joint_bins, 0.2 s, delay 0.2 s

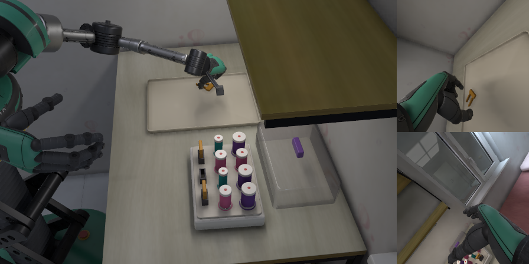R joints 53 41 1 139 52 -86 115, 466 -158 506, 51 84 -16, 84 -53 -10, 96, tips 15 -12 123, 21 106 124, 4 106 125, -13 107 122, -28 104 102. L joints 47 52 -37 87 13 -105 58, 512 495 86, -34 30 -89, -56 -83 -6, 35, tips 15 -12 124, 15 -82 125, 6 -44 74, -10 -40 66, -21 -39 59. Torso joints 223. Base. Camera 790 -550 946, -21 67 -71, 96 27 -3

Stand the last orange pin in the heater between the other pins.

128 128 128 128 128 128 128 255 128 128 128 128 128 128 128 128 128 128 128 128 128 128 128 131 123 131 107 127 133 133 94 128 128 128 128 128 128 128 128 128 128 128 128 128 128 128 128 128 128 128
